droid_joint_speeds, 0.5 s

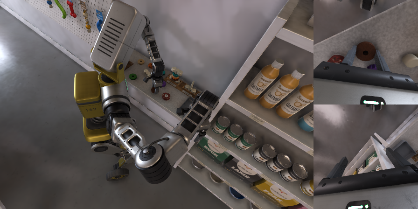R joints -19 127 38 109 -53 90 -142, 365 -289 260, 0 0 -100, 0 100 0, 110. L joints 110 41 -126 128 89 -64 84, 328 154 16, 0 0 -100, -3 100 0, 51. Torso joints 369. Base. Camera 53 -572 925, 23 53 -81, 96 -25 11

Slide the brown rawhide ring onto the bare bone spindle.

[0.00, 0.00, 0.00, 0.00, 0.00, 0.00, 0.00, 0.00, 0.25, -0.05, 0.28, -0.34, 0.55, -0.32, -0.17, 0.63, 0.001, 0.000, 0.000, 0.000]
